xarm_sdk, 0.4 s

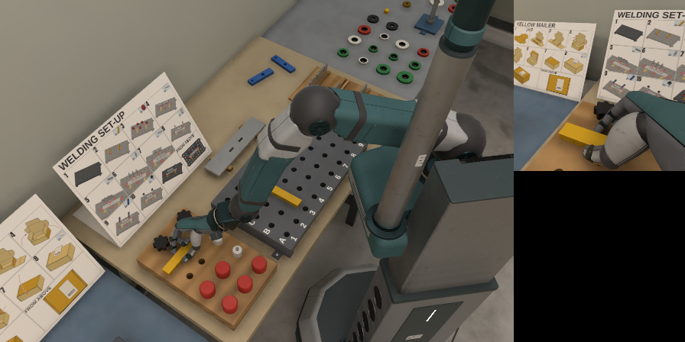R 59 641 878, -45 41 -79, 67 74 0, 11, tips 16 29 124, 15 66 126, 7 43 74. Base. Camera -562 525 2050, 59 -8 -80, -14 -99 0
arm.set_servo_cartesian([59.5, 641.4, 877.7, 179.8, -37.7, 138.0])
arm.set_gripper_position(95)
arm.move_thumb(15.5, 29.0, 124.2)
arm.move_index(15.1, 66.2, 125.6)
arm.move_middle(6.6, 43.5, 73.9)
base.move(0.0, 0.0, 0.0)

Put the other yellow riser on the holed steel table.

arm.set_servo_cartesian([59.4, 641.6, 878.9, 179.8, -37.7, 138.0])
arm.set_gripper_position(0)
arm.move_thumb(17.1, 44.8, 119.2)
arm.move_index(18.1, 47.3, 120.1)
arm.move_middle(6.6, 43.5, 71.0)
base.move(0.1, 0.0, 0.0)
